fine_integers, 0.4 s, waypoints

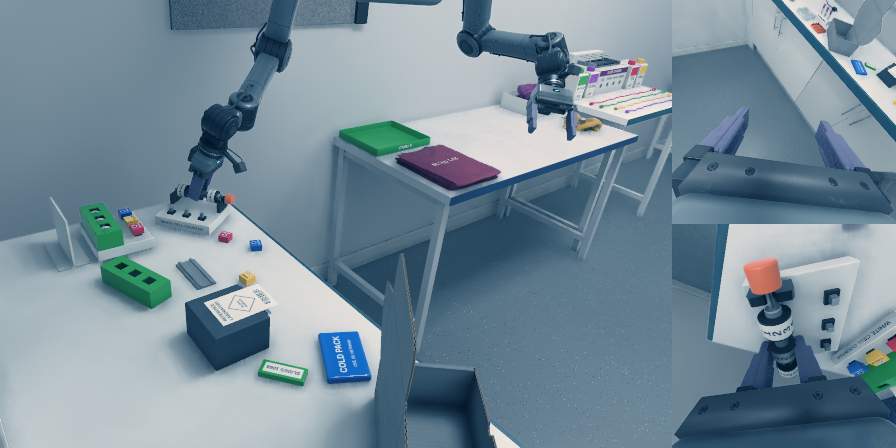R 193 -523 995, -16 -29 -94, 88 -48 0, 32. L 347 367 1207, 73 -28 -63, -28 -95 10, 94. Base. Camera 1454 -532 1613, -83 26 -49, 25 96 8
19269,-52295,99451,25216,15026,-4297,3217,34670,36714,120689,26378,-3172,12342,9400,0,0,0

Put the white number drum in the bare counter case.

19328,-52286,98461,25211,15027,-4289,0,34672,36713,120690,26378,-3172,12342,9400,-2,2,2
